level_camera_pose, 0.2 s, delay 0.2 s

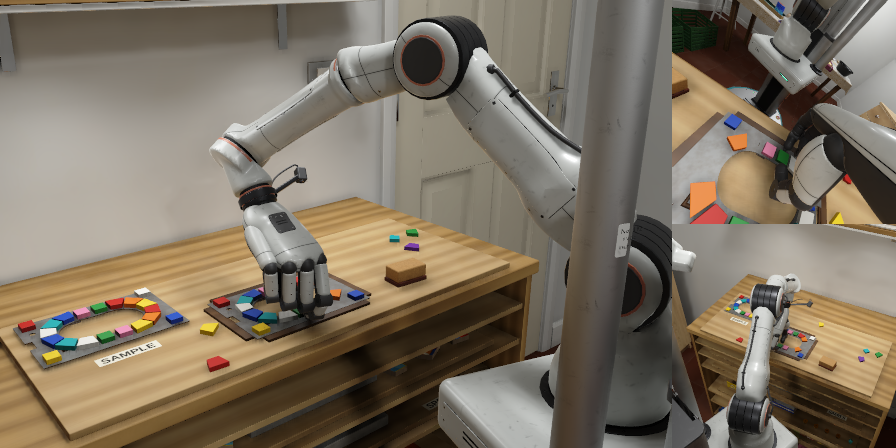R -67 532 1053, 0 100 0, 60 0 -80, 15, tips 24 41 154, 24 93 157, 9 62 105, -14 57 93, -30 56 85. Base. Camera 550, 0 33 94, 100 1 0
R483633513500600500560500420015t500500500i500500500m500500500r500500500l500500500 B500500500

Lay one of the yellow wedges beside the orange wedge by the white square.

R475626510500600500573500431015i500499499
